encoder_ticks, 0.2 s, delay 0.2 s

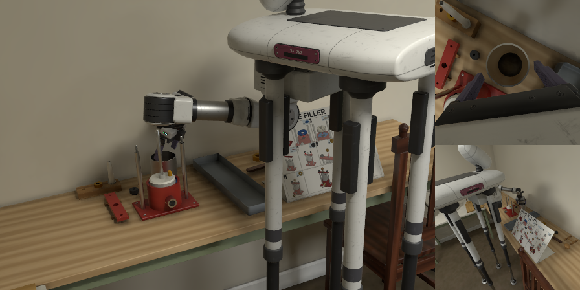R joints -69 101 100 124 111 70 -82, 718 94 139, 38 15 -91, 37 -93 0, 108. Torso joints 670. Base. Camera -789 1124 894, 70 -60 -38, -66 -75 -5
1258,3195,3191,3461,3315,2850,1110,108,670,0,0,2048

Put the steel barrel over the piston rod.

1267,3180,3211,3447,3337,2841,1110,108,670,0,0,2048
